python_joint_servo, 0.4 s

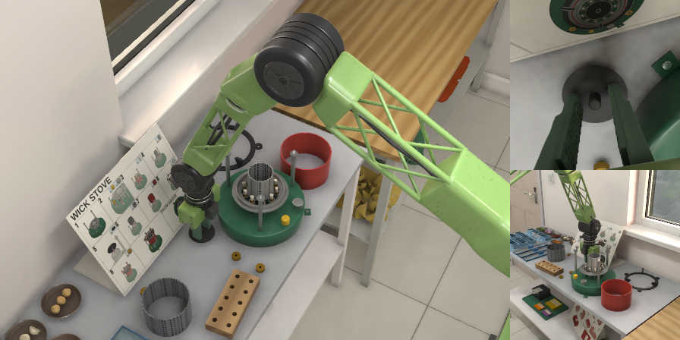R joints -3 57 98 0 24 2, 896 39 1, 0 0 -100, 1 -100 0, 29. Torso joints 609. Base. Camera 246 886 1445, 33 -57 -75, -86 -51 0
arm.servo_j([-0.047, 1.000, 1.718, 0.003, 0.424, 0.036])
arm.gripper.move(0.029)
torso.move(0.609)
base.move(0.000, 0.000, 0.000)

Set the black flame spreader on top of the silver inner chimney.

arm.servo_j([-0.048, 1.000, 1.719, -0.007, 0.421, 0.046])
arm.gripper.move(0.000)
